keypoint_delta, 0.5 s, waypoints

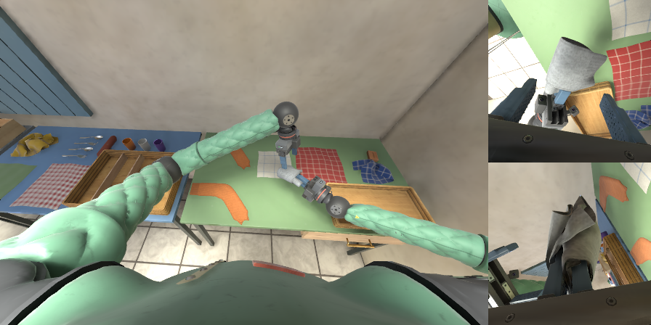R 235 639 412, -66 5 75, -13 97 -19, 7. L 194 547 439, 24 95 -19, 60 0 80, 85. Base. Head 0 52. Camera 1668, 0 79 61, 100 0 0

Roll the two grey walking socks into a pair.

R505501504483503484495495496 L500500500 B500500500
